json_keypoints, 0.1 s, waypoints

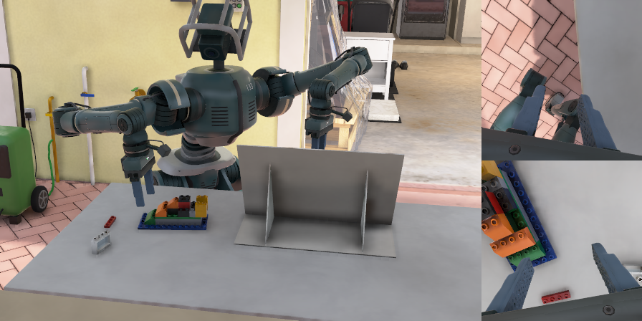R 358 -454 115, 6 10 -99, 69 -72 -3, 71. L 388 139 129, -1 -1 -100, 41 -91 0, 40. Base. Camera 1723 -1111 737, -77 55 -33, 58 82 1
{"right": {"points": [350.4, -465.0, 234.2, 326.3, -420.7, 116.2, 389.3, -486.3, 113.8]}, "left": {"points": [389.1, 139.2, 248.8, 400.3, 111.4, 128.8, 376.1, 165.8, 128.7]}, "base": [0.0, 0.0, 0.000]}

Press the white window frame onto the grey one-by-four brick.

{"right": {"points": [357.2, -537.2, 230.2, 331.3, -492.3, 111.6, 395.0, -565.3, 109.6]}, "left": {"points": [389.6, 138.3, 249.4, 401.0, 110.1, 129.5, 376.4, 165.4, 129.4]}, "base": [0.0, -0.1, 0.000]}
